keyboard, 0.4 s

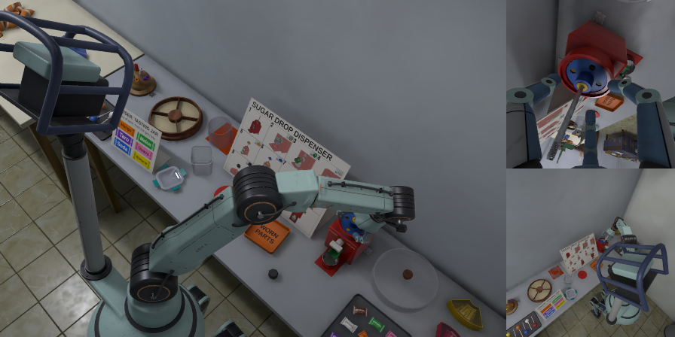R 302 1147 666, -21 92 34, -78 6 -63, 73, tips 0 -57 148, 33 19 147, -33 19 147. Base. Camera 1324, 1 80 60, 100 -1 0

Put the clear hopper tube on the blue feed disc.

> a5 r62 k1 q8 l2 z44 thumb 0 3 0 index 7 4 0 middle -7 4 0
